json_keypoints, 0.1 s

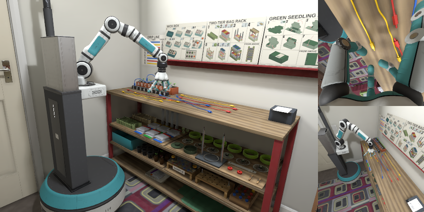R 514 -299 864, 0 4 -100, 21 -98 -3, 40, tips 0 -28 133, 113 -37 129, 16 23 132, -17 22 133, -113 -36 129. Base. Camera -622 -1312 1173, 71 65 -27, 68 -74 2
{"arm": {"points": [514.0, -303.1, 984.0, 507.4, -269.7, 865.1, 520.1, -328.0, 863.0], "thumb": [0.0, -27.9, 132.6], "index": [112.8, -36.6, 129.0], "middle": [16.0, 22.7, 132.1], "ring": [-16.6, 22.4, 132.6], "little": [-113.1, -36.3, 129.1]}, "base": [0.0, 0.0, 0.000]}

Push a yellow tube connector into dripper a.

{"arm": {"points": [513.3, -286.0, 947.8, 505.6, -252.2, 829.1, 521.5, -310.3, 826.8], "thumb": [0.0, -28.1, 132.1], "index": [113.2, -37.0, 128.7], "middle": [16.0, 23.0, 132.2], "ring": [-16.9, 22.8, 132.3], "little": [-113.1, -36.2, 129.2]}, "base": [0.0, -0.1, 0.000]}
